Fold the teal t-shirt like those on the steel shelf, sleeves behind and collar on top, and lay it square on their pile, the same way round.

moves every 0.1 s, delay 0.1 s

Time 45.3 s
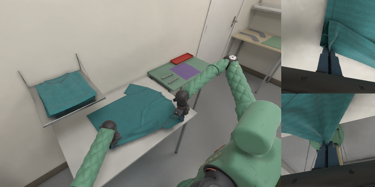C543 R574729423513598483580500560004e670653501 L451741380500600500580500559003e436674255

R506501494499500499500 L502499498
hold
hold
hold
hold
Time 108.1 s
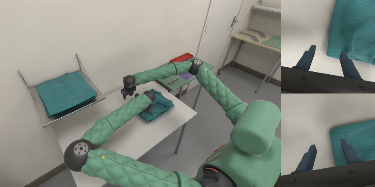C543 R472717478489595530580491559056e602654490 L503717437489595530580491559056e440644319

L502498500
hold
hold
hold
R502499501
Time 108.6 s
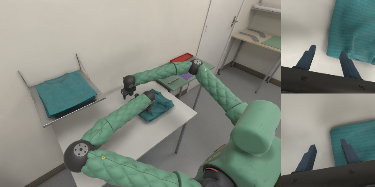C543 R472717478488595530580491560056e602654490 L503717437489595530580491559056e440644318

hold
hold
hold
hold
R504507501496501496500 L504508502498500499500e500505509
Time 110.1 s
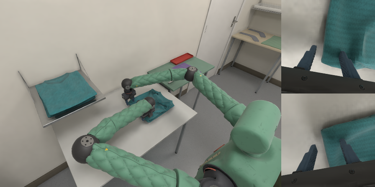C543 R476740482507600505580491559053e598671491 L508740441494598521580492559053e440654330

R502510501 L502510501e500508507
R502507500 L502507501e500506506
R502504500 L502504500e500506505
hold
hold
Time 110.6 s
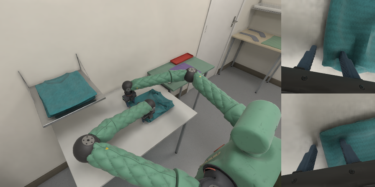C543 R477746482507600505580491559053e599673491 L509745441494597522580492559053e440656332

hold
L501499500
hold
L502499501
hold
R502499500
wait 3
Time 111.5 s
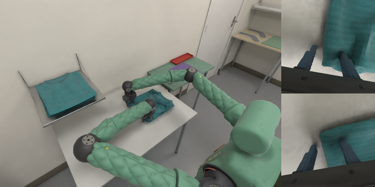C543 R477746483507600505580491559053e599674491 L509745442494597522580492559053e440656332

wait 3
L501499500
R501500500 L501500500
hold
R501500500 L501500500
R501500500 L501500500
hold
R501500500 L501500500
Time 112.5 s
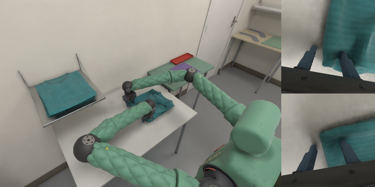C543 R477746483507600505580491559053e599674491 L509746442494597522580492559053e440657333

hold
R502500499 L501500500
R502501499 L502500500
hold
L501500500
R501500500500500500495 L501501500500500500495
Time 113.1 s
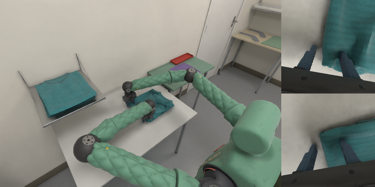C543 R477747483507600505580491559053e599674491 L509746442494597522580491559053e440657333

R502500501 L502500500
R503500501500500500489 L503500501500500500493
R503500502 L503500501
R503500502500500501483 L503500501500500501490
R504500501 L503500502
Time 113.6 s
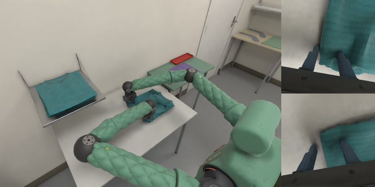C543 R478747483508600506580491559048e599674492 L510746442495597522580491559034e440657333

R504500501499500500493 L503501502499500500496
R503500501 L503501501
R503501502500500500490 L503501501500500500492
R504501502500500500490 L503500501
R504501501500500500493 L503501501500500501493
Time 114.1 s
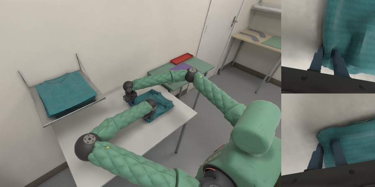C543 R479747484507600505580491559022e600674492 L511746443495597522580491559023e441657335

R504501502 L503501502
R504501502500500500491 L503501502499500500491
R504501502500500500491 L504501501
R504502502 L504501501500500500495
R504501502 L504501501
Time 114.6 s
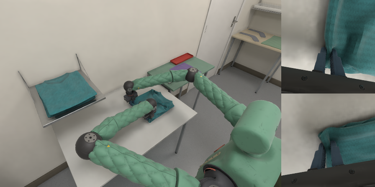C543 R480747485507600506580491559014e601674493 L512746444494597522580491559009e441657336

R504501503499500500493 L504502501500500500495
L504501501499500500495
R503502502500500500495
R503501501500500500494 L503501500
R503501501500500500495 L502501500
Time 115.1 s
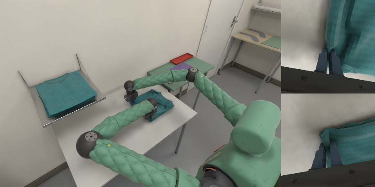C543 R481747485507600505580491560011e602674493 L512746445494597522580492559007e442657337

hold
hold
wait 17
R502496501500500501500 L502496500
R502491501 L503491500
R503486502499500501500 L504485501500500501500
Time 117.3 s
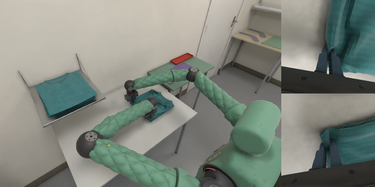C543 R481745486507600505580492560010e603674493 L513745445494598521580492559006e442657337

R504481502 L504480501
R505475503 L505476502
R505472502500500501500 L505474502499499501500e505489506
R505471502499500501500 L505471502e506486506
R505470503499500501500 L506470503e505487504
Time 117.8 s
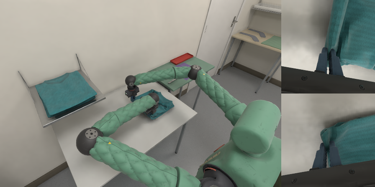C543 R483735487505600504580493560009e606669494 L514734446493598521580493560006e443651338

R505469504 L506470503499500501500
R506470503500501501500 L506470503
R507469504499501501500 L507469504
R508467506499500501500 L508467505499500501500
R509465506499500501500 L509466506e510485510
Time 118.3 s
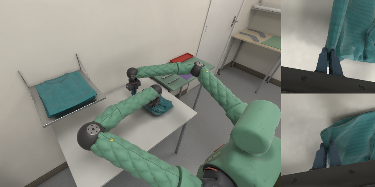C543 R486719489504600503580496559009e610663495 L517718448491598520580495560006e446643338

R510464507499500501500 L511464507499500501500e511483510
R511461508 L512461508499500501500e511484511
R512461508499500501500 L512462507499500501500e511486512
R512461507 L511462508499500501500e511486511
R511463507499500501500 L511463507e512487511
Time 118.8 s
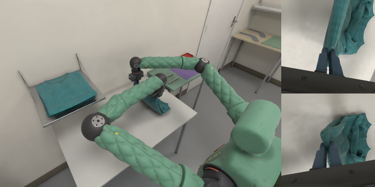C543 R491699493501600501581498559009e616655495 L523699452490598518580498560006e452632342

R509463506 L510463506499500501500
R508464505500500501500e501488497 L508465505499500502500
R507464504500500502500e500488497 L506465504
R506465503499500502500e499491497 L506466502499500501500
R505465502e496493496 L505465502499500502500
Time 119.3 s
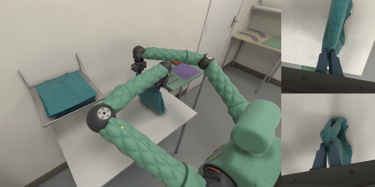C543 R496681497499600500580501559009e621647495 L527680455487598516580500560006e459622345

R505464502499500501500e495491495 L505466502499500502500
R504464502499500502500e495490495 L504464502
R504465502499500502500 L504465502499500501500
R504466502499500501500 L503466502499500502500
R504469501499500501500 L504470501499500502500
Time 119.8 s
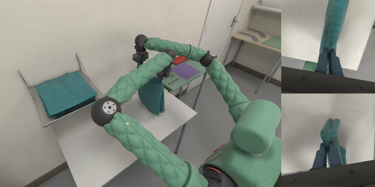C543 R498662499496600497580505559009e623640493 L529662457484598514580504560006e465614346

R503472500499500502500 L503473500499500502500e510492506
R502476500499500502500 L502476500499500502500e509492506
R502481500499500501500 L502481499499500501500e507496506
R501485500499500501500 L501486499499500501500
R500492499 L500493499499500501500
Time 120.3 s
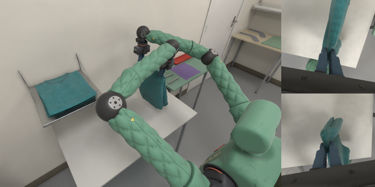C543 R499650500494600495580508559009e623635491 L531650458482597512580507560006e470607347

hold
hold
hold
hold
hold
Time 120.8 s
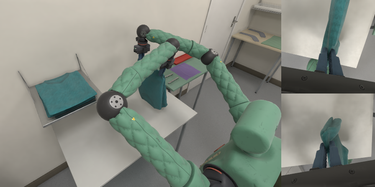C543 R499649500493600495580509559009e622635490 L531649458481597512580509559006e471607347

R500498497 L499498497
R499498497 L499498496
R499498497
L500498498
hold
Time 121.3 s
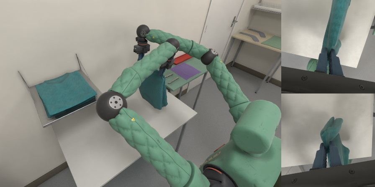C543 R499649499493600495580509559009e622635490 L530649457481597512580509559006e471607347

hold
hold
hold
hold
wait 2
L500498498
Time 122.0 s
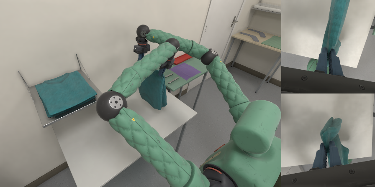C543 R499649499493600495580509559009e622635490 L530649458481597512580509559006e471607347

hold
hold
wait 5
R501498499499503502500 L498498497499503501500
R501497499499507503500 L495497495499506502500
R503496500499508503500 L493497493499508503500
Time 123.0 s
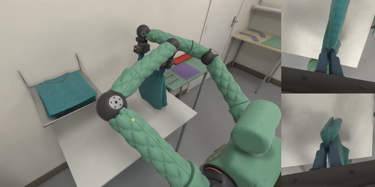C543 R499649499492600494581510558009e623635491 L530649457480597512581509558006e471607347

R502495499499508502500 L491496491498508503500
R503495499498508502500 L490496490498508502500
R503496498498508503500 L488496490498507502500
R503496498499508503500 L487496489498507503500
R502495497499508503500e501500501 L487495489499508503500e492504493
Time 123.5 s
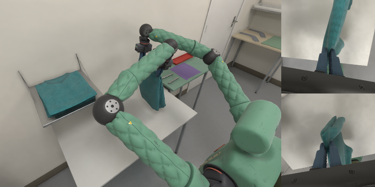C543 R501648500486599493588515545009e627635492 L525648454478597512588515546006e468608343

R501495496499510504500 L486494489499510504500e492504491
R501494495499512506500 L485494489499512505500e491506491
R502495494499513506500 L484496490499513506500e490508491
R503494495500513506500 L482495489500513506500e489508488
R503495493500513506500 L481495488500513506500
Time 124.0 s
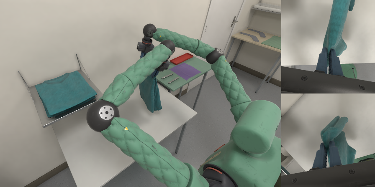C543 R502646498477597495594523526009e633634493 L517646449472595515593523527006e464609336

R504495491499513506500 L480495488499513506500
R505494491499513506500 L479495489499513506500
R505494491500513506500 L478495489500513506500
R505494490500513507500 L478494488500514506500
R505494489499513507500 L478494489499514507500e490509483
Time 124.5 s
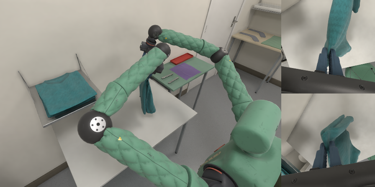C543 R504644495466594502594534503009e642634494 L506644444467592522594533504006e458612326

R506494489499513506500 L479494490499513507500e491508484
R506495490500513506500 L480494491500513506500e490510485
R505495491500513506500 L481495492500513506500
R505495490499513506500 L483496492500513506500
R505494490500512505500 L483495493501512506500
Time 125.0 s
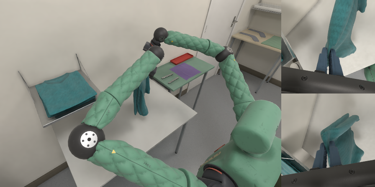C543 R506642490457590511587545481008e649632494 L495642439463588531588544481006e452616316

R505494490502511505500e504493497 L484495494502511505500
R504494488503511505500 L483495495503510504500
R504495486503510504500 L483495496503510504500
R503495485503510504500 L483494496503510504500
R502495485503510504500 L483495496503510505500
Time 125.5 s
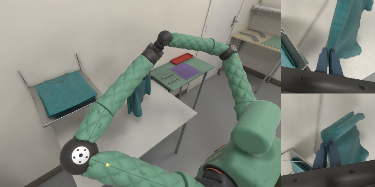C543 R508640484452585523577553465008e654628493 L485640437463583542578552466006e448622306

R503494484503510504500 L483495497503510505500e492513486
R503494483503511504500 L483494497503511504500e493512486
R502495484503511504500 L485494497503511504500
R502495485503510504500 L486495498503510505500
R502496486503510504500 L487496499503510505500
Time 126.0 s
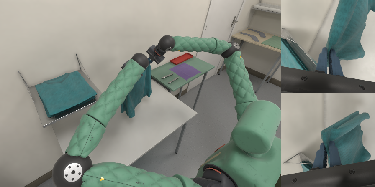C543 R509638475452579538564561454008e653620489 L475638436466577554564561454006e443629295

R502495487503510505500 L488496500503510504500
R502495488503510505500 L491496499503510504500
R503496490502511504500 L493495499503511505500
R503496493502511504500 L495496500503511504500
R502496495503510504500 L497497501502510504500
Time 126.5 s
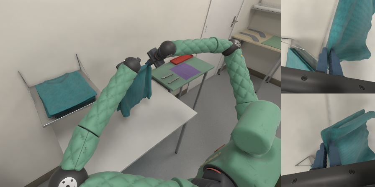C543 R509637469455574550551568447008e651616486 L469636436471572563551568447006e441634290

Re493495496 L499497501502506503500
R502498499501502501500
R503498500
hold
hold
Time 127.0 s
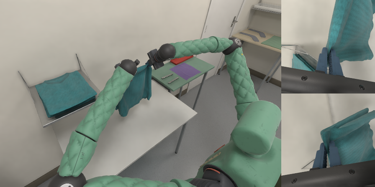C543 R509636468457570556543571444008e649612484 L468636436474569568544571445006e440637288

hold
R502498500 L502499500
R503499501 L503498501
L503498501
hold
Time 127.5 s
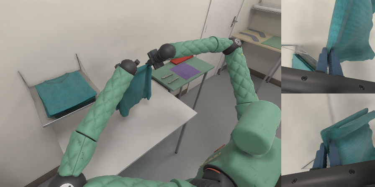C543 R509636468457571556543571444008e649613484 L468636436474569568544571445006e440637288

hold
hold
hold
R502498500
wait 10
R502496500 L502496500e500498504
R502493500e496498502 L502493500e500494504
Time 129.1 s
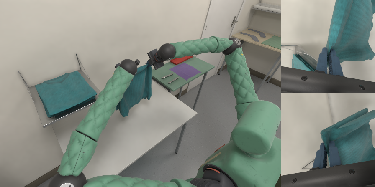C543 R509636468457571556543571444008e649613484 L468636436474569568544571445006e440637288

R502488500e496494502 L502488500e500491504
R502485500e495490502 L502484499e499488505
R502481499e495486502 L502481499e499484505
R502477499e495482502 L502477500e499481505
R502474500e495481501 L502474500e499479506
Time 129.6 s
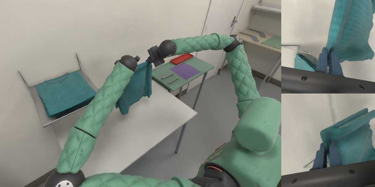C543 R509630468457571556543571444008e649607484 L468630437474569568544571445006e440630287

R502470500e495479500 L502470500e500478507
R502474500e495481501 L502473499e500480506
R502477500e495482502 L502476499e499481505
R501477500e495482502 L502477500e499480505
R501477500e495482502 L502477500e499480506
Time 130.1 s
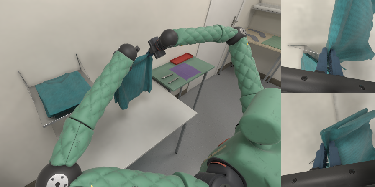C543 R509617468457571556543571444008e649595484 L468617436474569568544571445006e440618288

R502476500e496481502 L502476500e499480505
R503476500e496481502 L502476500e499480505
R502476499e496481502 L502476500e499480505
R502477499e495481502 L502476499e499480505
R502477500e495482502 L502477499e499481505
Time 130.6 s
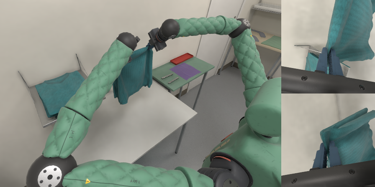C543 R509605468457571556543571444008e649582484 L468605437474569568544571445006e440606288

R502475500e495482502 L502476500e499480506
R502477500e495482502 L502477500e499480506
R502477500e495481502 L502476500e499480505
R502476500e495482502 L502476500e499480505
R502475500e495482501 L502475500e499480506
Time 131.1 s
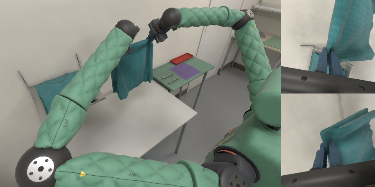C543 R509593468457571556543571444008e649571484 L468593437474569568544571445006e440595288

R502478500e495483502 L502477499e499481506
R502478500e495482502 L502478499e499481505
R502477499e495482502 L502477500e499480505
R502477499e495482502 L502477500e499481506
R503477500e495482502 L502477500e499481506
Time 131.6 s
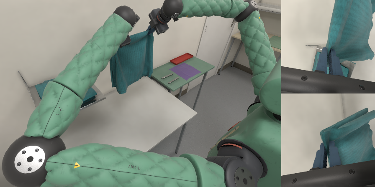C543 R509582468457571556543571444008e649559484 L468582437474569568544571445006e440583288

R503477500e495482502 L502477500e499481506
R502476500e495481502 L503475500e499480506
R502477499e495482502 L503476499e499480506
R502476500e495482502 L502476499e499480506
R502478500e495483502 L502478499e499481506
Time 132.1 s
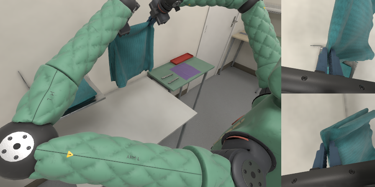C543 R509569468457571556543571444008e650545484 L468568437474569568544571445006e440569288

R502481500e495484502 L502481500e499483505
R502485500e495486503 L502485500e498485505
R502489500e495492503 L502489500e498491506
Le499496506
hold
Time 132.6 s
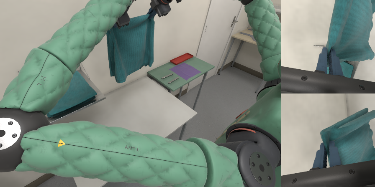C543 R509561469457570556543571444008e650538484 L468561436474569568544571445006e440562287

R502497499
hold
R503497499
hold
hold
